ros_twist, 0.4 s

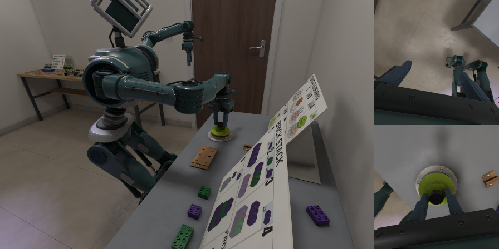R 463 -61 66, 0 0 -100, 79 -62 0, 38. L 299 424 275, 0 0 -100, 0 -100 0, 110. Base. Camera 384 -884 490, -9 89 -46, 100 7 -6

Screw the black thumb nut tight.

right_twist: {linear: {x: 0.000, y: 0.000, z: 0.000}, angular: {x: 0.00, y: 0.00, z: 0.01}}
right_gripper: {position: 0.000}
left_twist: {linear: {x: 0.000, y: 0.000, z: 0.000}, angular: {x: 0.00, y: 0.00, z: 0.00}}
left_gripper: {position: 0.110}
cmd_vel: {linear: {x: 0.000, y: 0.000}, angular: {z: 0.000}}
